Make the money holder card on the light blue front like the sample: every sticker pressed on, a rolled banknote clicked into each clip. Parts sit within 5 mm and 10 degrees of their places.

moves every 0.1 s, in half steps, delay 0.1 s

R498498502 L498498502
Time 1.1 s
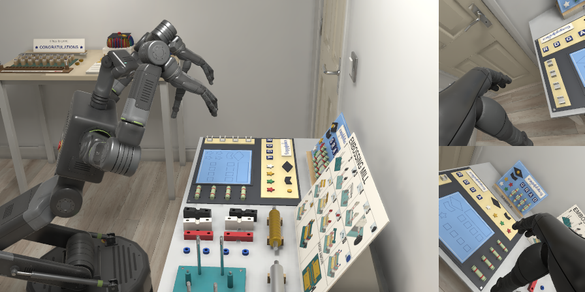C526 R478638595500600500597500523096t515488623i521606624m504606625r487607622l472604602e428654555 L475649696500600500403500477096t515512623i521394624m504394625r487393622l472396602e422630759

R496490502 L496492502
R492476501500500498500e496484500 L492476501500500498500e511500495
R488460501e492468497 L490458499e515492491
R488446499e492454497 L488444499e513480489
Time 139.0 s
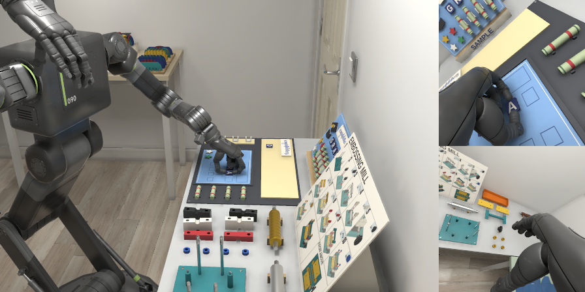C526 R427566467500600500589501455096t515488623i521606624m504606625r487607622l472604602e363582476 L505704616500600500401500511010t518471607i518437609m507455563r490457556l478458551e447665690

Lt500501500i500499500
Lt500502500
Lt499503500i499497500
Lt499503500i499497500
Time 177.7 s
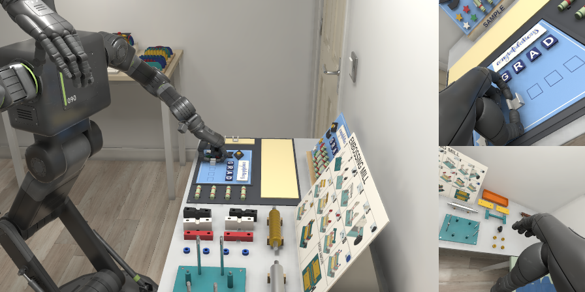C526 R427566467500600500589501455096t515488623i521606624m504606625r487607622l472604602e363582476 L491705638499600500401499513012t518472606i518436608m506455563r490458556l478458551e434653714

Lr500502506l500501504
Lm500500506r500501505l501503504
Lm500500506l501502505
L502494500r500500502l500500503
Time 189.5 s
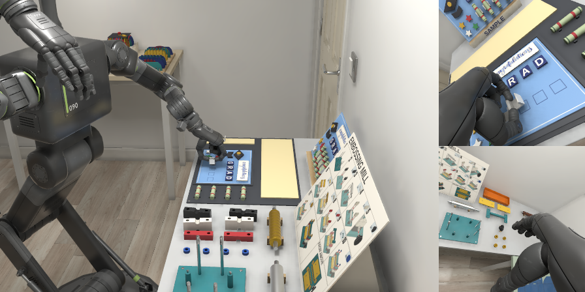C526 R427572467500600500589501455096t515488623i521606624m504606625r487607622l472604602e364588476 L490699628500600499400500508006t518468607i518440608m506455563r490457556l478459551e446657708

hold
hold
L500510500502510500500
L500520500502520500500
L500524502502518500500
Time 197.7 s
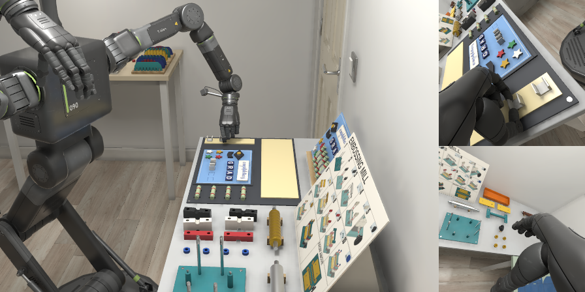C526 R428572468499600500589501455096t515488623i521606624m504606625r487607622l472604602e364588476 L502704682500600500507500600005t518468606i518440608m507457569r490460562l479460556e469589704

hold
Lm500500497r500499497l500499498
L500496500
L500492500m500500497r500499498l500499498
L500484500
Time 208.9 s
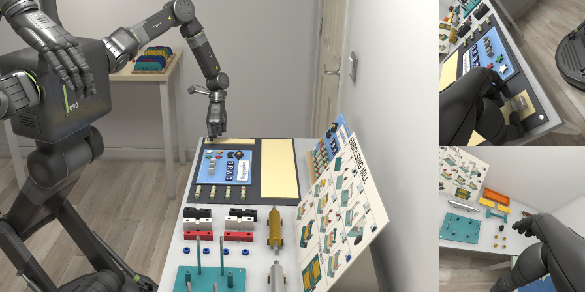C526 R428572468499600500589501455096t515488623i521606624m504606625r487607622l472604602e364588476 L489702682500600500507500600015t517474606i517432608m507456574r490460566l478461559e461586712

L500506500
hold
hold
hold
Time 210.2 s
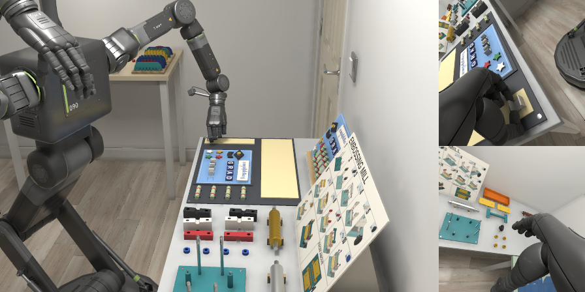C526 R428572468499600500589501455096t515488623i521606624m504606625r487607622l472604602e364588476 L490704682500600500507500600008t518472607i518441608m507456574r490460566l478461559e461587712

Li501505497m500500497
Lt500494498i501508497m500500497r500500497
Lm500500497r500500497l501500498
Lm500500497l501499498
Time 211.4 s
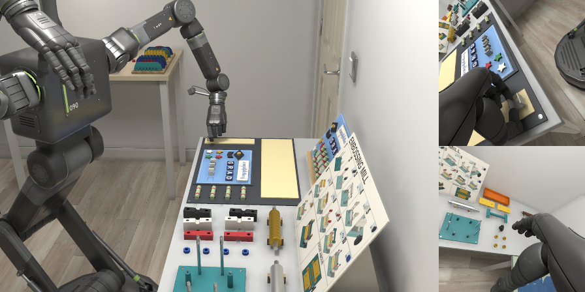C526 R428572468499600500589501455096t515488623i521606624m504606625r487607622l472604602e364588476 L490701682500600500508500600005t518468606i518440608m507456564r490459557l478459552e461585711

L500466500500488500500e493468491
L498464500500476500500r499498499l500499499
L498462500500464500500
L499472492500458500500
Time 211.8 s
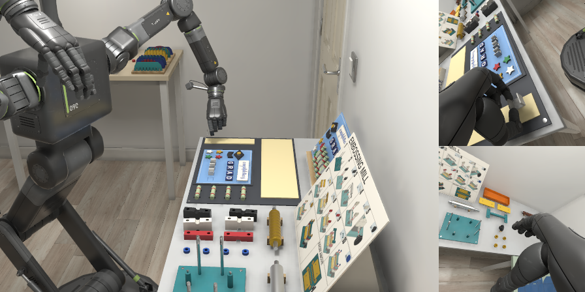C526 R428572468499600500589501455096t515488623i521606624m504606625r487607622l472604602e364588476 L490695682500600500493500600006t518468606i518440608m507455563r490457556l478458551e457578711

L498486484500458500500
L493498471500458502500
L490500457500458500500
L490500439500456500500
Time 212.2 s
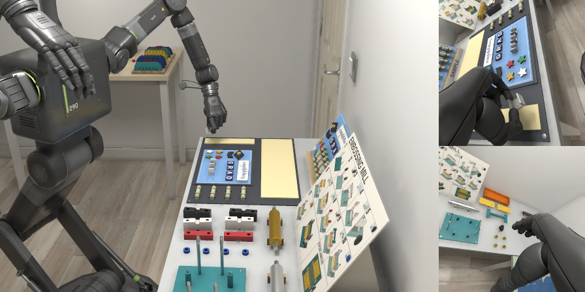C526 R428572468499600500589501455096t515488623i521606624m504606625r487607622l472604602e364588476 L489693678500600500468500595006t518468606i518440608m507455563r489457556l478458551e454576713

L489498427500456500500
L487498414500458500500
L486498404500458500500e458598558
L489500396500458500500e482616542
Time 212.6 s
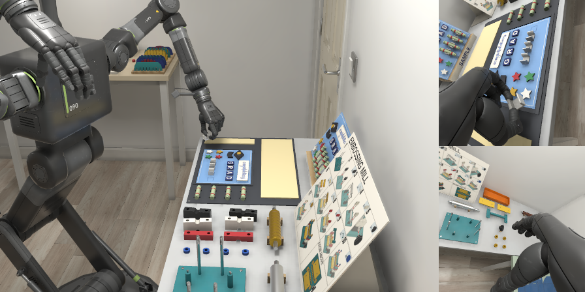C526 R428572468499600500589501455096t515488623i521606624m504606625r487607622l472604602e364588476 L486693663499600500442500581006t518468606i518440608m507455563r489457556l478458551e446582721

L495498389500456498500e508628523
L501498390502456498500
L505498390502458498500
L507498394502458500500
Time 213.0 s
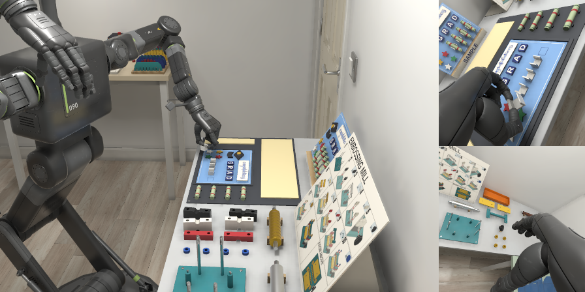C526 R427572468500600500589500455096t515488623i521606624m504606625r487607622l472604602e364588476 L485693639500600500419500558006t518468606i518440608m507455563r489457556l478458551e448615725

L510500399500456500500
L510506406500456500500
L511512417502456498500e539634393
L507518428502456498500
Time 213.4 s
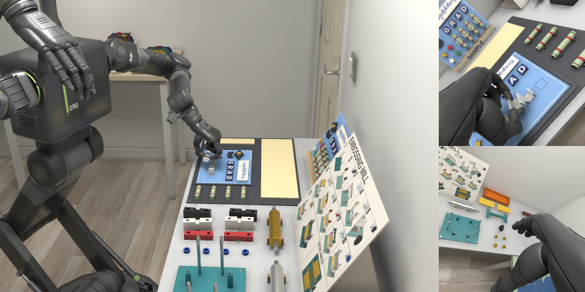C526 R428572468499600500589501455096t515488623i521606624m504606625r487607622l472604602e364588476 L487694622499600499407500536006t518468606i518440608m507455563r489457556l478458551e455639713

L508522443502458500500
L504522462500468500500
L502516476500480500500
L501508490500490498500
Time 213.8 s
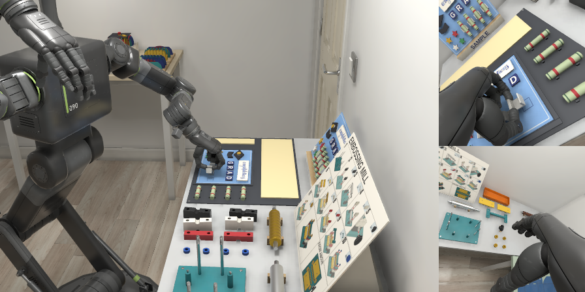C526 R428572467499600500589501455096t515488623i521606624m504606625r487607622l472604602e364588476 L488698611500600500400500510006t518468606i518440608m507455563r489457556l478458551e459659693

hold
hold
hold
Lt499495496
hold
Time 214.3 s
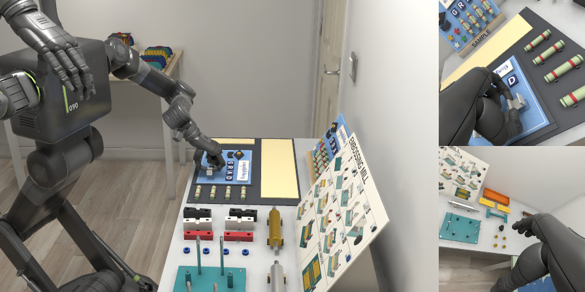C526 R428572467499600500589501455096t515488623i521606624m504606625r487607622l472604602e364588476 L489699611500600500400500508006t518468606i518440608m507455563r489457556l478458551e459660692

L502500504
L501500506
hold
hold
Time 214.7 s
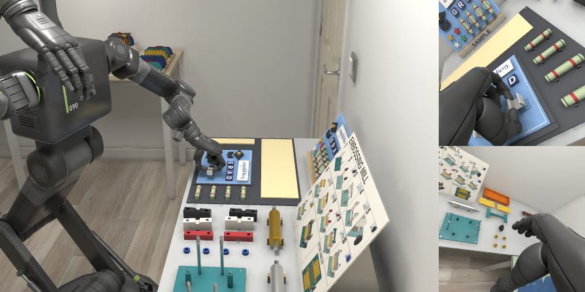C526 R428572467499600500589501455096t515488623i521606624m504606625r487607622l472604602e364588476 L489699611500600500400500508005t517468606i518440609m507455563r489457556l478458551e459659692

hold
L500508502500498502500
L500518502
L500522500
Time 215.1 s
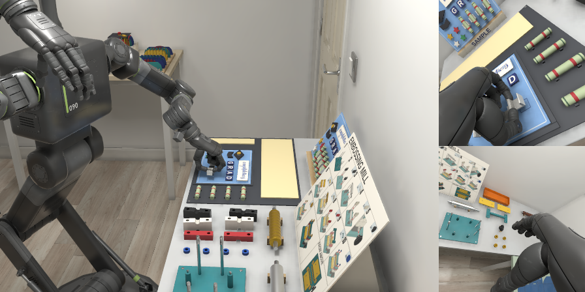C526 R428572467499600500589501455096t515488623i521606624m504606625r487607622l472604602e364588476 L489700611499600500400499508005t517468606i518440609m507455563r489457556l478458551e459660693

L500520500
L500516500
L500512502
L500510502
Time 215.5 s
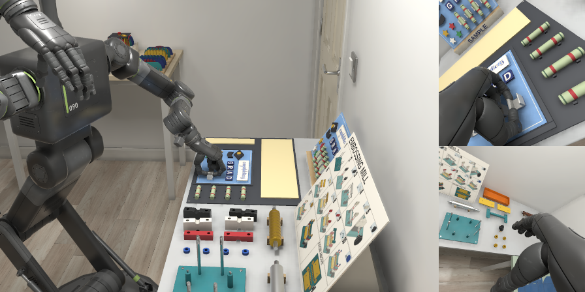C526 R428572467499600500589501455096t515488623i521606624m504606625r487607622l472604602e364588476 L489704611499600500400499507005t517468606i518440609m507455563r489457556l478458551e458661693

L500510502
hold
hold
hold
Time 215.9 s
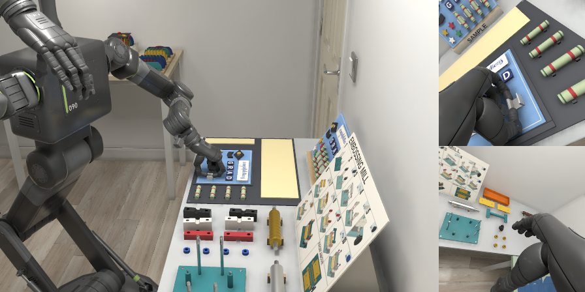C526 R427572467500600500589500455096t515488623i521606624m504606625r487607622l472604602e364588476 L489705611500600500400500508005t517468605i518439608m507455563r489457556l478458551e457661693

L502504502t499494497i502510495
L502500502t500494497m500500501r500500501
Lt500498499i501503499m500500501r500500501
Lt500501500i500499500m500500499r500500499
Lt500502500m500500499r500500499
Lt500503500i499498500
Lt500503500i500497500
Lt499506500i499493500m500501502r500501502l500501501
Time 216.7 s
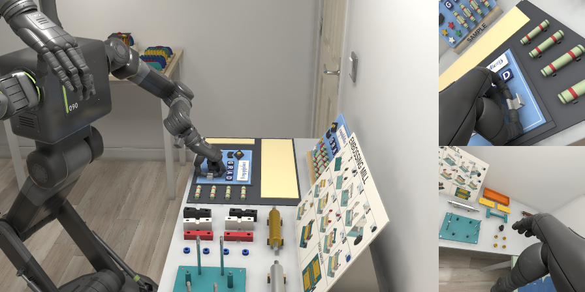C526 R427572467499600500589501455096t515488623i521606624m504606625r487607622l472604602e364588476 L489705611499600500400499508009t517470606i518438608m507455562r490457556l478458551e457661693

Lm500501506l501503503
Lt500502500i500497499r500501505l500501504
Lm500500506r500503505l501502504
Lm499500506r500502506l501501505
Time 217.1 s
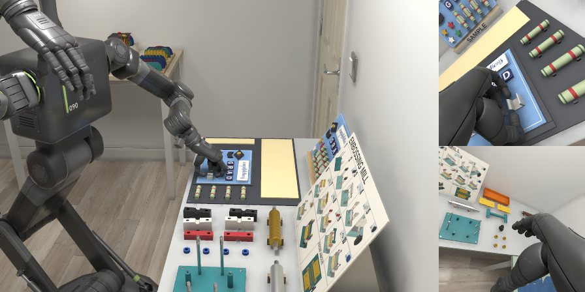C526 R428572467499600500589501455096t515488623i521606624m504606625r487607622l472604602e364588476 L489705611499600500400499508015t517475606i517432608m507456568r490459560l478460554e457661693

L500496500m499500505r500501505l500500503
L500492500m500500504l500499503
L500486500m500500502r500500502l500500502
L502480502
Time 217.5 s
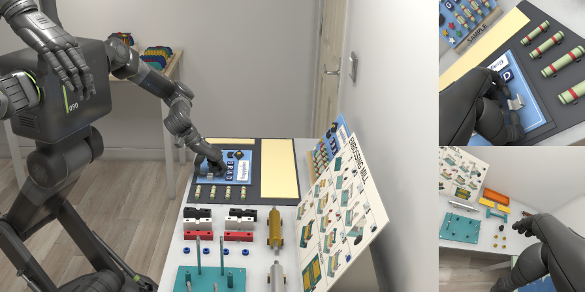C526 R428572467499600500589501455096t515488623i521606624m504606625r487607622l472604602e364588476 L489703611499600500400499508015t517474606i518432607m506456574r490460565l478460558e458661693

L502476502r500500501
L502474502t499503500i499497500l501500501
L502468500500506500500t499508501i498491500
L504460496500514500500t498513506i497486506
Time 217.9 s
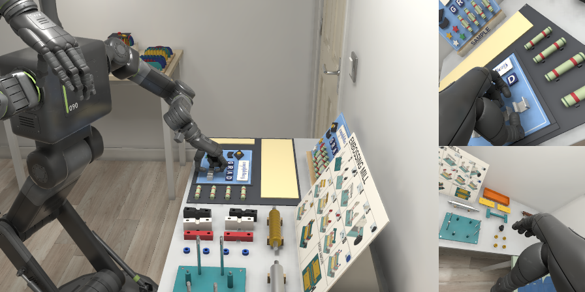C526 R428572467499600500589501455096t515488623i521606624m504606625r487607622l472604602e364588476 L489699611499600500400499508017t517476606i517431607m506456574r490460566l479461559e458660692

L509452493500526502500t498515512i498483514e521466514
L511452489498536502500t499515516i499484517e522458518
L516466486498542504500t500514513i500491511
L520484480498542504500t502509506i501497504
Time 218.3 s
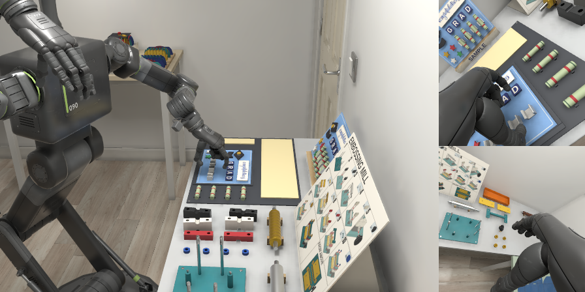C526 R428572467499600500589501455096t515488623i521606624m504606625r487607622l472604602e364588476 L491690609498600500405498530049t515496623i515408625m506456574r490460566l479461560e463653696

L525494476496542504500t501504502i500498501
L527498473496542502500
L529500471496542502500t499501500i500498500
L534498467498542504500
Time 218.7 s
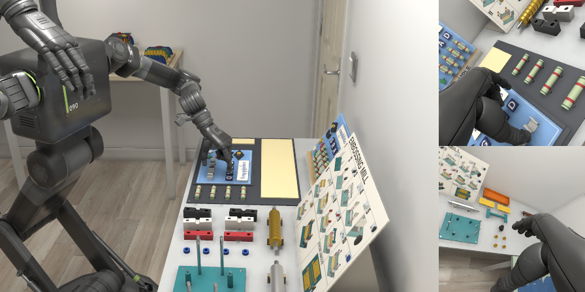C526 R428572467499600500589501455096t515488623i521606624m504606625r487607622l472604602e364588476 L496690603496600499417497556054t516500625i515406626m506456574r490460566l479461560e465649696

L534498465498542504500
L534498463496544504500
L534498463496544502500
L536498463496544502500
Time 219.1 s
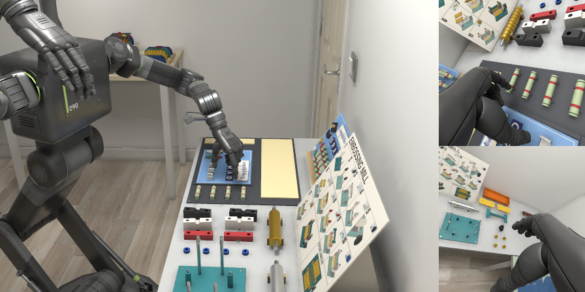C526 R428572467499600500589501455096t515488623i521606624m504606625r487607622l472604602e364588476 L503690596493600498437497578055t515501624i515406626m506456574r490460566l479461560e469647691

L534498465498542502500
L532498467498542502500
L529498469496542502500
L527500471496542502500
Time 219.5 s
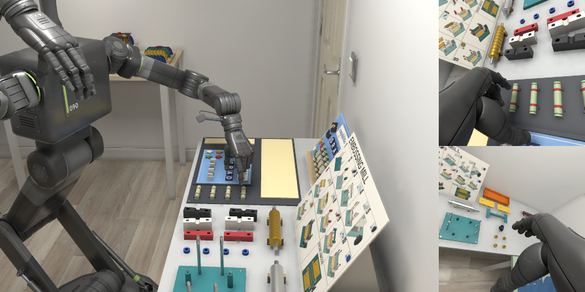C526 R428572467499600500589501455096t515488623i521606624m504606625r487607622l472604602e364588476 L509690589491600499462497592055t515501624i515406625m506456574r490460566l479461560e474647683

L525504474498544502500
L522508478498544502500
L518514482498542502500
L514516485498540502500
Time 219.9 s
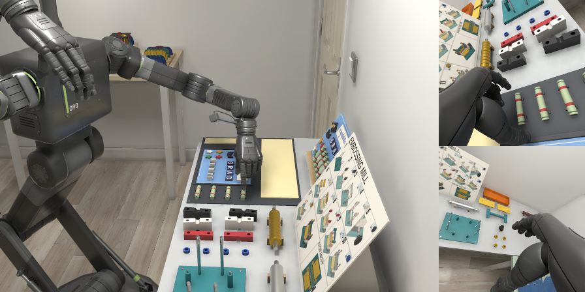C526 R428572467499600500589501455096t515488623i521606624m504606625r487607622l472604602e364588476 L514691585489599500487498599055t515501624i515406625m506456574r490460566l479461560e477647676

L509514491498532502500
L505512494498522502500
L502506498498512500500
hold
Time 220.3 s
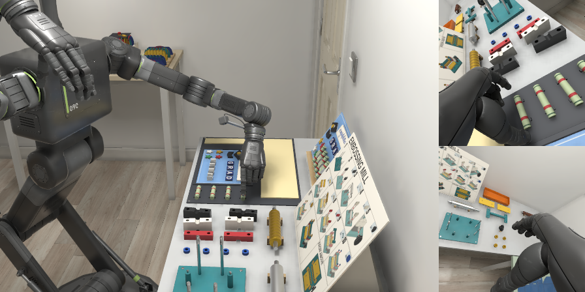C526 R428572467499600500589501455096t515488623i521606624m504606625r487607622l472604602e364588476 L515694582488599501508500600055t515501624i515406625m506456574r490460566l479461560e479647666

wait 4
Lt500501500i500498500
Lt500505500i500495500
Lt500509499i500491499
Lt500509498i501491498
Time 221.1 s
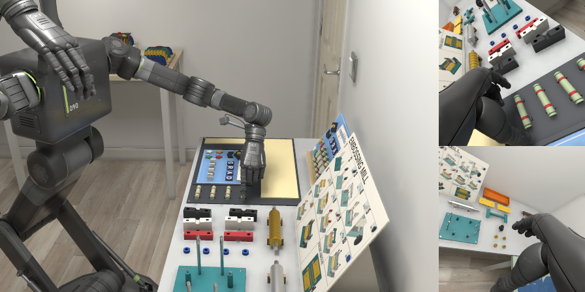C526 R428572467499600500589501455096t515488623i521606624m504606625r487607622l472604602e364588476 L516694582488599501508500600060t515504624i515402625m506456574r490460566l479461560e479647666

Lt500507499
Li500498499
hold
hold
hold
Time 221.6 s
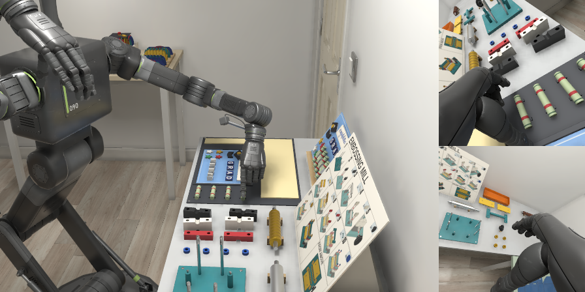C526 R428572467499600500589501455096t515488623i521606624m504606625r487607622l472604602e364588476 L516694582488599501508500600070t515513623i515398625m506456574r490460566l479461560e479647666

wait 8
L498502502t500492501i500502500
L500506502t500490501i500504500
L500508502t500491501i500503500
L500508502t500495500
L498508502
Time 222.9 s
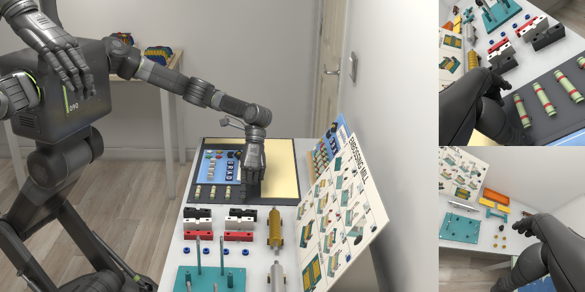C526 R428572467499600500589501455096t515488623i521606624m504606625r487607622l472604602e364588476 L516696582488599501508500600056t515502624i515406627m506456574r490460566l479461560e478648666

L498508502
L498508502t500496501i500494499
L500510502t500489501i500503500m500500498r500500498l500500498
L500512502t499500500i500497498m500501500r501500500l500501500
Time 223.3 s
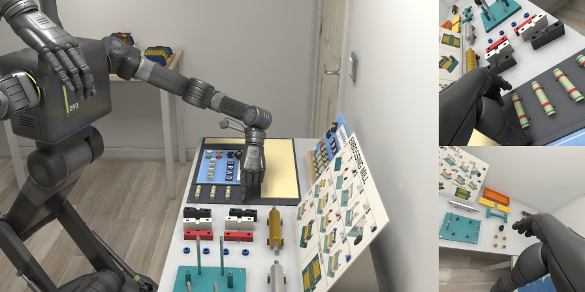C526 R428572467499600500589501455096t515488623i521606624m504606625r487607622l472604602e364588476 L515698582488599501508500600054t515499624i515405627m506456574r490460566l479461560e478648666

L500512502t500503500m500500501r501500500
L500508502i500493498m500500501r500500501l500500501
L500504502t500503500i500494498
hold
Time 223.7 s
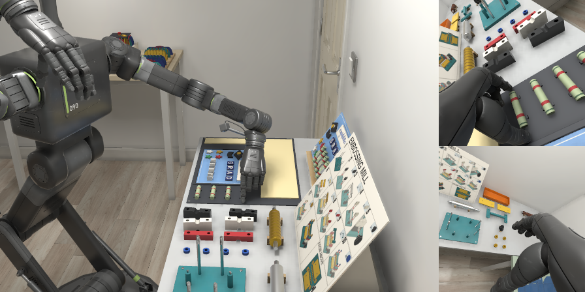C526 R428572467499600500589501455096t515488623i521606624m504606625r487607622l472604602e364588476 L516700582488599501508500600053t515500625i515407627m506457574r490460566l479461560e478649665

hold
Lt500493501i500499500m500500499r500500499l500500499
Lt500499500i500493498m501500500r500499500l501500500
Lt500494499i500499498m500500501r500499500
Lt500492499i500503498m500500501r500500501
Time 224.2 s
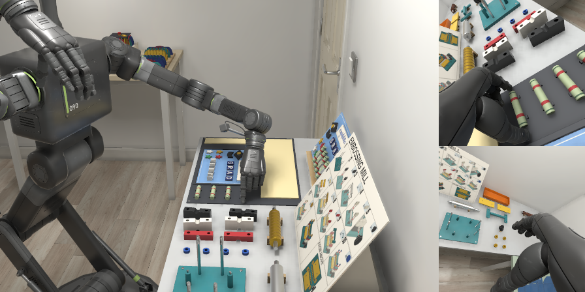C526 R428572467499600500589501455096t515488623i521606624m504606625r487607622l472604602e364588476 L516700582488599501508500600052t515498625i515405627m507456574r490460566l479461559e477649665

Lt500491500
Lt500496500i500508499
Lt500496500i500512500
Lt500501500i500502500
